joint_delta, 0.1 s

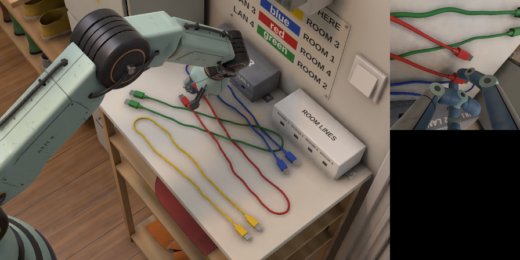R joints -16 48 77 31 50 -105, 546 267 36, -8 41 -91, -15 90 42, 21, tips 0 28 102, 13 5 148, -13 5 148. Torso joints 291. Base. Camera 156 -559 1149, 24 53 -82, 91 -42 0

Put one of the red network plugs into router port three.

R498461556522443573485t500500500i489498495m512498495 B500500500
